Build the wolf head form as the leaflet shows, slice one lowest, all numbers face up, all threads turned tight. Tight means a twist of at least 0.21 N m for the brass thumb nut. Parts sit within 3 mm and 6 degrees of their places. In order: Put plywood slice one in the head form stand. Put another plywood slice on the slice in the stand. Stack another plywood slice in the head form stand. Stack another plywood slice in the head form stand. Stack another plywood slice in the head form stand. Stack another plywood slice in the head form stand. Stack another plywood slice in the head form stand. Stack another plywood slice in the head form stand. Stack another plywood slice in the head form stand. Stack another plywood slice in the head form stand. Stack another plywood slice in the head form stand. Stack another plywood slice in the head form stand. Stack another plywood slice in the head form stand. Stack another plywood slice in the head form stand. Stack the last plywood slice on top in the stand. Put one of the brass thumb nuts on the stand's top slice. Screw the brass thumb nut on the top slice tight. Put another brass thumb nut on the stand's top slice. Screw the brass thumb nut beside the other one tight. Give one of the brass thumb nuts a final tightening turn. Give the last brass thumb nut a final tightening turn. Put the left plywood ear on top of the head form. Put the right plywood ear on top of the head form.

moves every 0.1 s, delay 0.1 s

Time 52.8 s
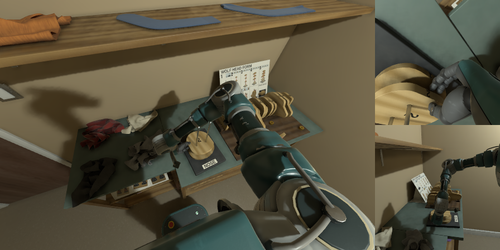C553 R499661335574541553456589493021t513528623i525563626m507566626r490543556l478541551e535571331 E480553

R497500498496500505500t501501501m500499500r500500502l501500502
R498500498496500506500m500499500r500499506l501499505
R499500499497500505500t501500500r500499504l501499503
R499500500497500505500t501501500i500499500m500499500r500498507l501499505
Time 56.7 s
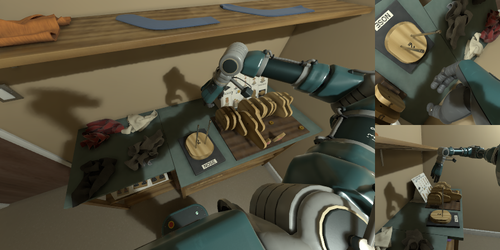C553 R533598361534580550419551473026t514526625i524567626m506567626r490540566l478539559e601545303 E480553

R528533524500499506500i500501500
R526537523500498505500
R525538521500498505500
R523538520500498505500
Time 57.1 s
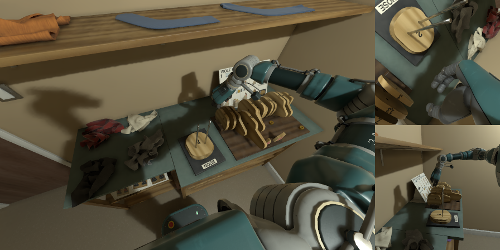C553 R545612372526583550415544470028t515526624i524568626m506568626r490540566l478539559e604548298 E480553

R521535519500499505500
R517528516500499504500
R512520511501499503500
R506510505
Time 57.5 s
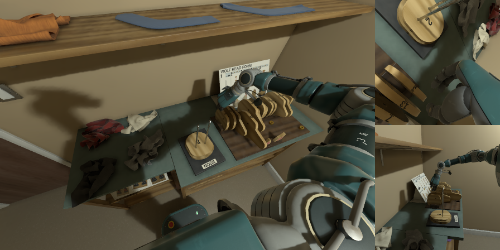C553 R554627380519585549413538469028t515526625i524568626m506568626r490540566l478539559e603552300 E480553

hold
R499498498500500500500
hold
R499500499
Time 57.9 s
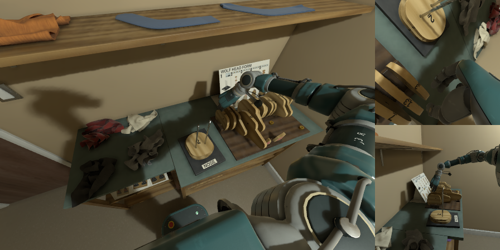C553 R555628381518585550413538468028t515526624i524568626m506568626r490540566l478539559e603553300 E480553

R498507498
R498514496
R498518496
R499517498
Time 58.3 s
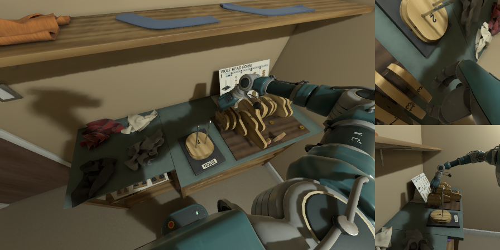C553 R555632381518585550413538468028t515526625i524568626m506568626r490540566l478539559e603554301 E480553

R499517498
R499517498e495503506
R499517498e495502506
R499515499t500503500i500496500m500496500
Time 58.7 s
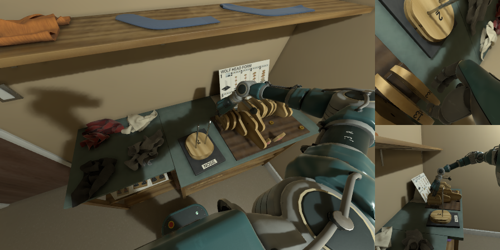C553 R554641381519585550413538468028t515526625i524568626m506568626r490540566l478539559e601556302 E480553

R500510499t500506500i500494500m500494500
R500504498i500494500m500494500
R500500498t500505500i500494500m500494500
R500500498t499500500i500498500m500494500
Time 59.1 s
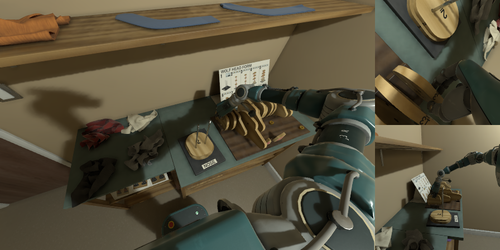C553 R555644381519585550413538468017t515530625i524563626m506562626r490540566l478539559e600556303 E480553

R501501499i500499499m500494499
Rt500506499i499496499m500498499
R500500499t501515496i499493498m500497498r500500498l501500499
Rt502522493i499490497m499494496r500500497l501500497
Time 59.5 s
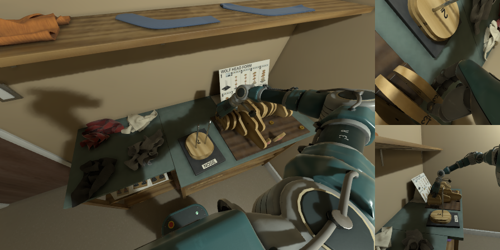C553 R555644381518585550413538468015t515529625i524561626m506558626r490540566l478539559e600557304 E480553

Rt502523492i498489496m499491496
R500500499500500500500i498488496r500500497l501500497
Rt502521493r500500497
Rl500500498
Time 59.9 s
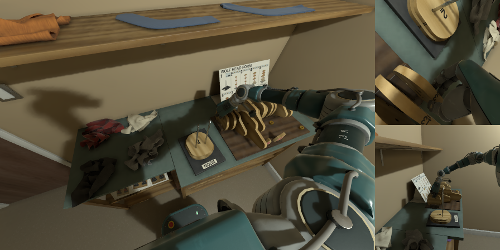C553 R555645381518585550413537468013t515531624i524560626m506558625r490540562l479539556e600557304 E480553

R500498499r500501497l500500498
R500489498
R500480499500500501500r500501497l500501498
R500475499499500504500
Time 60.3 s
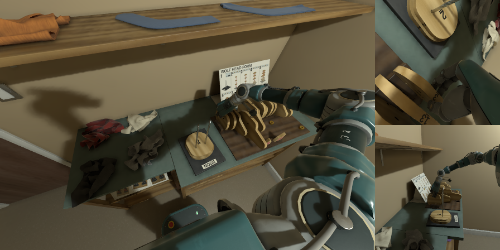C553 R555642381518585550413537468013t515531625i524560626m506558625r490541559l479540553e600556303 E480553

R501476498497500508500
R501475498496500511500r500501499l500501499
R502471498496500512500
R501461497497500509500
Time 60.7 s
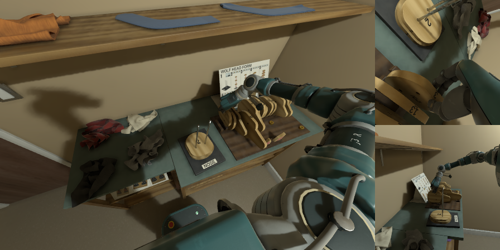C553 R556632380506589545409523467011t516533624i524559625m506558625r490542557l478541552e603555300 E480553

R500451496t501519493m500490495r500501499l500501499
R499450496
R499455496500500499500e504491496
R494467494502500496500e502492497
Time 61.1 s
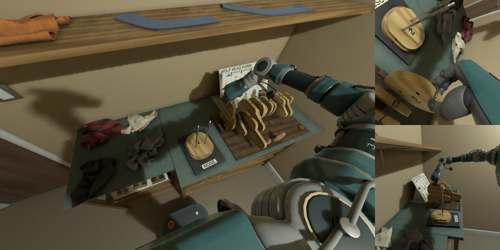C553 R556613379501590544407517466011t516533624i524559625m507558625r490543556l478542551e606552296 E480553

R489478491503499491500e500494498
R484486486505499487500e499496499
R481490483506499484500e499496501
R479491482507500483500
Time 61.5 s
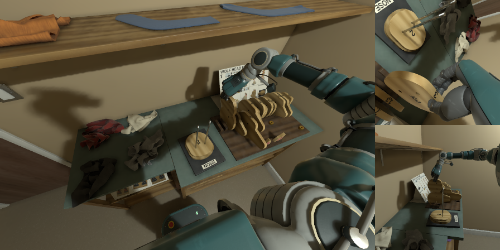C553 R551604376513586549411532467011t516533624i524559625m507558625r490543556l478542551e607550294 E480553

R479491482507500483500
R479491482507499483500
R479490482507499483500
R479490482507499483500
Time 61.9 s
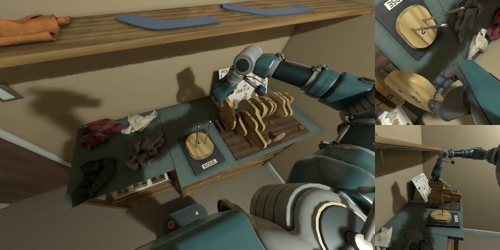C553 R543600369533575557423557471011t516533624i524559625m507558625r490543556l478542551e605548297 E480553

R479491482507499483500
R479492482507499482500
R479492482507499482500e476489524
R478493481508500483500e472487525
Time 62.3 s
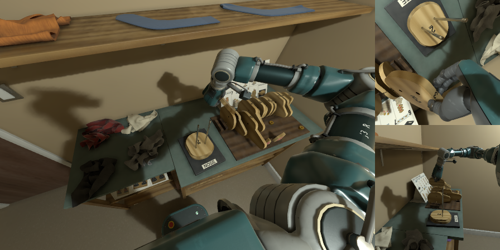C553 R535596362550558565441577477011t516533624i524559625m507558625r490543556l478542551e598545306 E480553

R477494480508500483500e469489526
R476496478507499482500
R475498477507499482500
R473500476507499483500e449492528
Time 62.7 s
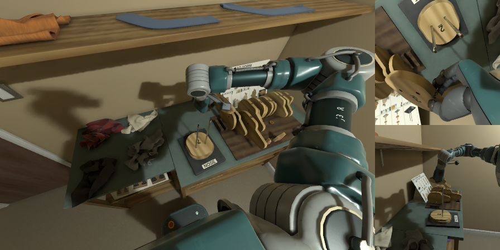C553 R526593354561536571463592485011t516533624i524559625m507558625r490543556l478542551e584540317 E480553

R471501475507500483500e441485526
R471502475507500482500e432478521
R472502475507499482500e427477514
R473501476507499483500e427479507
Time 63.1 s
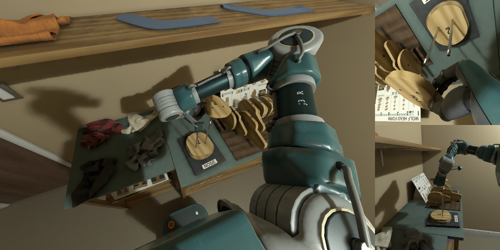C553 R515593344566512574488599495011t516533624i524559625m507558625r490543556l478542551e559534328 E480553

R475501477507500485500e429483500
R480501481505500488500e441487495
R486501485504500491500e455490493
R493500492502500495500e475495495
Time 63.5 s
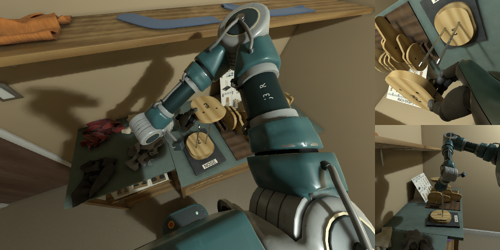C553 R506593336566491575509600504011t516533624i524559625m507558625r490543556l478542551e530526329 E480553

R497500497
Ri498491497
hold
R499501498
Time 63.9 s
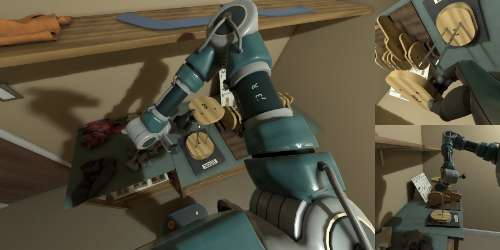C553 R505593335566489575511599505011t516533624i524559625m507558625r490543556l478542551e524525328 E480553

R498510497500500501500
R497519498499500502500
R497522498498499502500
R497520498
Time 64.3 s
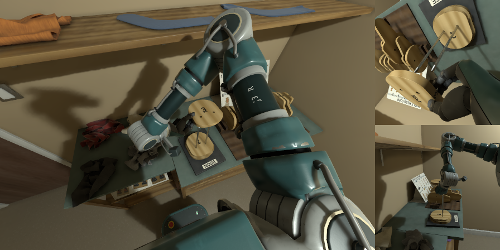C553 R504599335566491575509599504011t516533624i524559625m507558625r490543556l478542551e523528329 E480553

R499517498499500501500
R499513498
R499507498
hold
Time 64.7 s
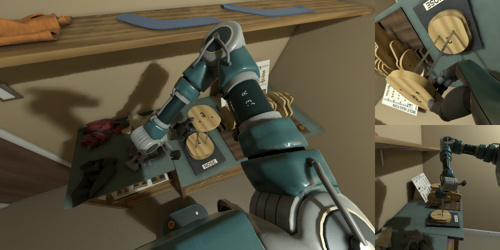C553 R503606335566493575508600502011t516533624i524559625m507558625r490543556l478542551e521533330 E480553

R500500499
hold
hold
R499501499
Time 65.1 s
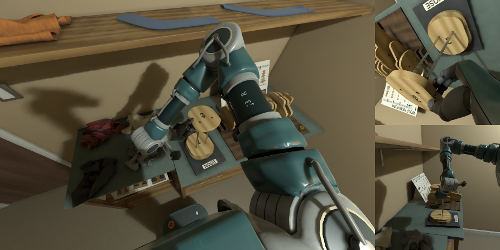C553 R504606335566493575508600502011t516533624i524559625m507558625r490543556l478542551e521534330 E480553

R499503499499500499500
R499506499
R500507499
hold
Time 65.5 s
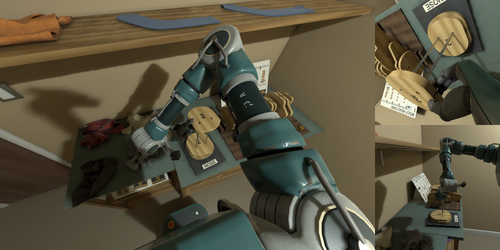C553 R503608335566494575509600501011t516533624i524559625m507558625r490543556l478542551e521535330 E480553

hold
hold
R499500498
R499503498500500501500
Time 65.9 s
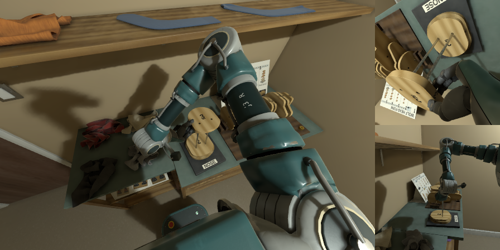C553 R504609335566494575509600501011t516533624i524559625m507558625r490543556l478542551e520536330 E480553

R499520498500500507500
R499538498499500514500
R499547498498500518500e512523505
R499548498499500519500
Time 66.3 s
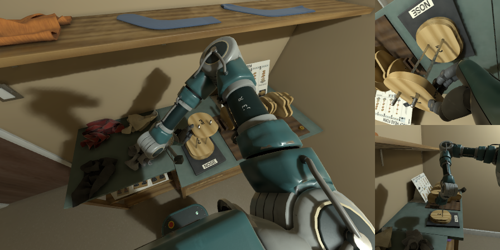C553 R503621335566503575495600500011t515533624i524559625m507559625r490543556l478542551e522541331 E480553

R499548498499500517500
R499548498499499514500m498488494
R498544499499499509500e519544500
R499539498e519547498
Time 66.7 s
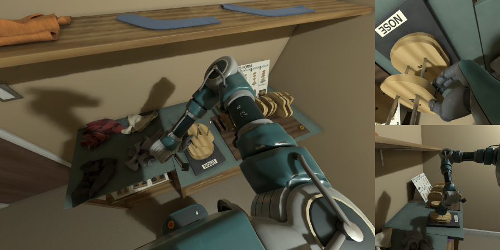C553 R503642335564519575473596499011t514533624i524559625m506559626r490543556l478542551e527552333 E480553

R500533498e509536496
R499526498t503514496i499494498m500491496e504528495
R498516499499500501500t501505499i500498500m500497499
R497507498497500503500t500499500i500501500m500501500
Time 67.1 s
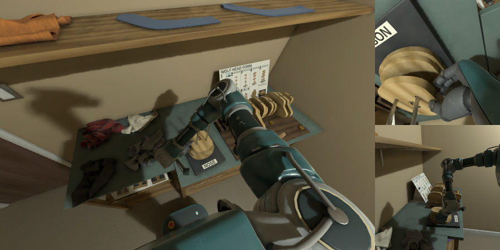C553 R503655334563520575472596498011t514533624i523558625m506560626r490543556l478542551e531569331 E480553

R497502498496499504500t500499500i500502500e512499501
R497500498495499505500t500501499i500500499m500498499
R498500498495500504500t500501500i500501500m500499500e514500500
R498499499496500504500t500498500i500503500m500502499
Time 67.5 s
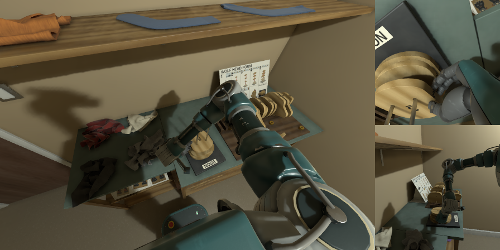C553 R502657334562529573466594492015t514531624i524560625m506562626r490543556l478542551e535570331 E480553

R498500498496500504500
R497500498495500504500t500498500m499502499
R498500499495500504500t501500500
R498500499495500504500i500501500m500501500r500500501l500500501
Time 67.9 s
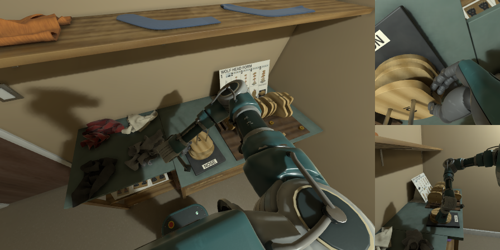C553 R501657334560537571461591486020t513529624i524563625m505564626r490543556l478542551e539570331 E480553

R498500498495500504500r500500503l500498503
R498500498496500504500i500501500m501500500r500499503l501498505
R498500499496500504500r500498506l501499503
R497500499495500504500t501500500r500498508l501499506
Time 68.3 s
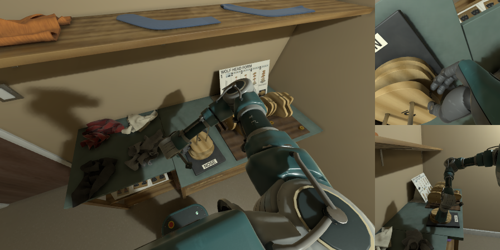C553 R500658334557545568455587480020t514529624i524564625m506565626r490542559l478540555e544569331 E480553

R498500499495500504500t501505499i500498499m500497499r500499505l501499504
R499500499496500504500t501510498i499495499m500495498r499500500l500500501
R499500499496500504500t500502500i500499500m500499500r500500501l500500501
R499501499496500503500t500504499i500498500m500498499r500500499l500500499
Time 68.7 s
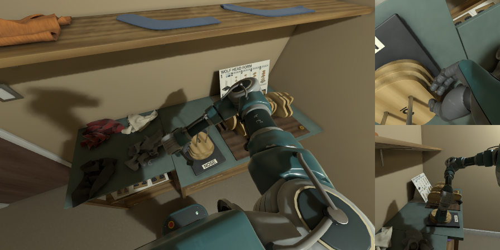C553 R500658334554553565450583474010t515536623i523561625m506561624r490540564l479540558e547568331 E480553

R499500499497500502500t500495501i501502501m500502501r500500502l500500501
Rl500500501
hold
R500500498
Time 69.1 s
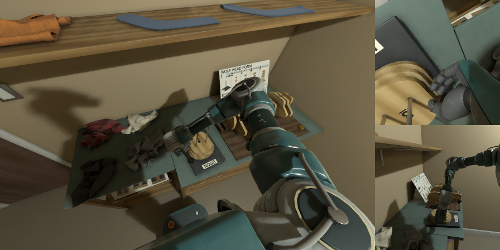C553 R499659334553557563448580471016t515532624i524562626m506563625r490540566l478539559e550567331 E480553

R499498498t500496500i500503500m500503500
R495491496t500495500i500505500m500504500
R490480495
R490468495498501502500m500502500
R494458497497501505500
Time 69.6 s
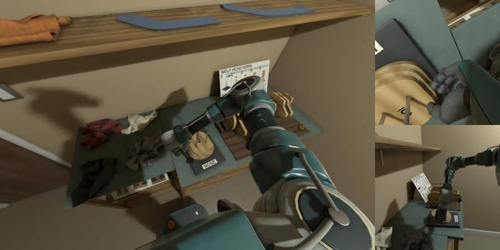C553 R497655333553557563448580471025t515527624i524567626m506566625r490540566l478539559e549565331 E480553

R497450498496501507500e523468499
R498446498496502507500
R497444499496502507500
R497444499495502508500
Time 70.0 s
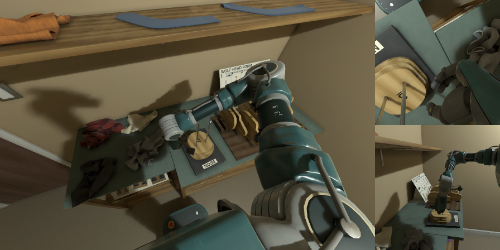C553 R496637332549564560441574468026t515527624i524567626m506567625r490540566l478539559e557553331 E480553

R498444500495502508500
R500445501495502508500e526474488
R508449506494503510500
R518456512493503513500
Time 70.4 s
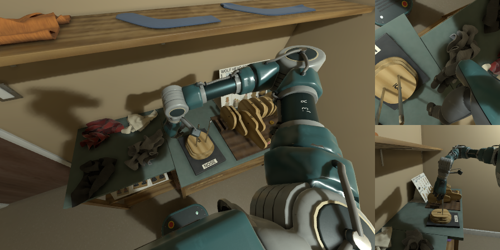C553 R495611332540575553431563464026t515527624i524567626m506567625r490540566l478539559e568541326 E480553

R532468520492503515500
R541480526491503515500
R544490529490503516500
R542497529490503516500
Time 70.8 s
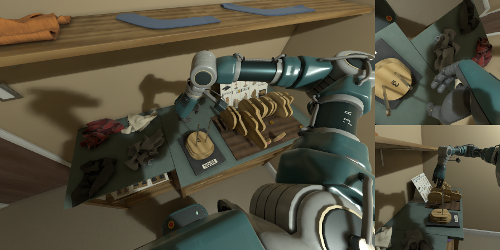C553 R506597340525587542418542461026t515527624i524567626m506567625r490540566l478539559e591542313 E480553

R536507527491503515500e526511472
R528519525492503515500t500501501i500498500m500499500
R517534522492503515500t500504499i499497499m500498499r500500499
R509545518492503514500t500501500i500499500m500499500r500500499
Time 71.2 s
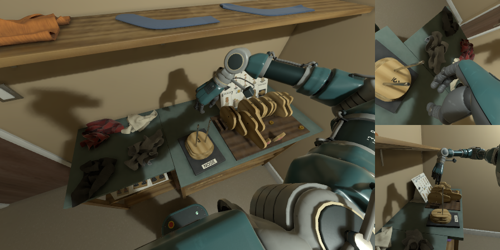C553 R521600351504596528409516461026t515527624i524567626m506567625r490540566l478539559e603548301 E480553

R504549515493503512500r500499500
R501548512494503511500r500500501
R500539509496502509500
R500528506497501507500
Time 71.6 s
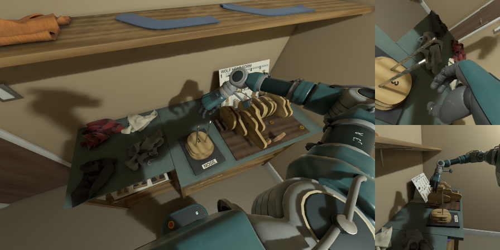C553 R523620358487598517407494465023t515528624i524566626m506566625r490540566l478539559e602554302 E480553

R499515502
R499505499500501501500e499499501
hold
hold
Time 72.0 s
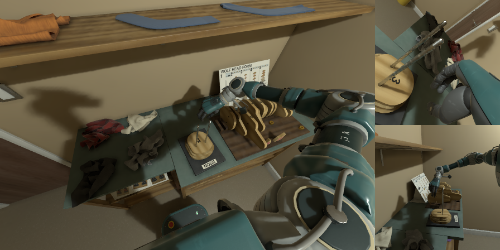C553 R523629360481597515407487466023t515528624i524566626m506566625r490540567l478539559e600558303 E480553

hold
B500498500
B500494500
R500499499 B500489500
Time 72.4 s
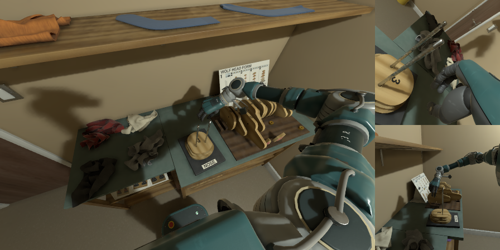C553 R523629360481597515407487467023t515528624i524566626m506566625r490540567l478539559e600557304 E480553

B500484500
B500480500
B500476500
B500472500
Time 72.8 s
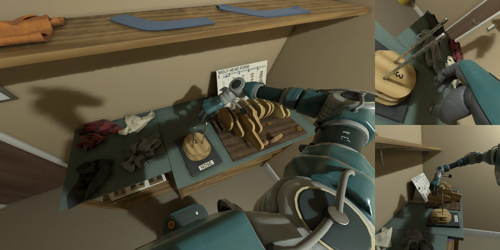C553 R524628360481597515407487466023t515528624i524566626m506566625r490540567l478539559e602557304 E480553

B500469501
B500466501
B500463500
B500459500
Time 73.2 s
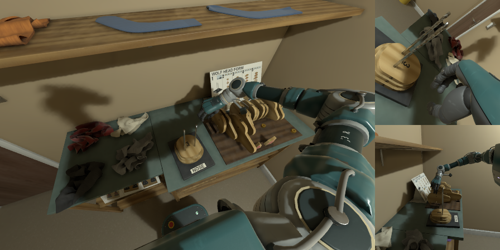C553 R524629360481597515407487466023t515528624i524566626m506566625r490540567l478539559e600557304 E480553

B500457500
B500454500
B499453500
B499451500
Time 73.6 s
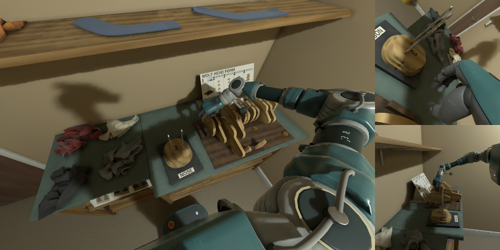C553 R524629360481597515407487466023t515528624i524566626m506566625r490540567l478539559e600557304 E480553

B500451500
B500450500
B500449500
B500449501
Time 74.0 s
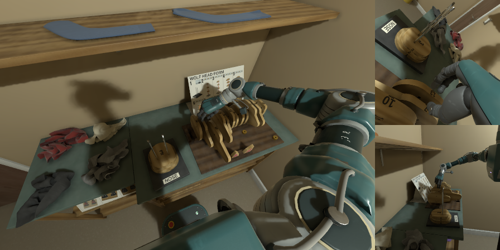C553 R523628360481597515407487466023t515528624i524566626m506566625r490540567l478539559e602557305 E480553

B500450500
B500451500
B500452500
B500454501
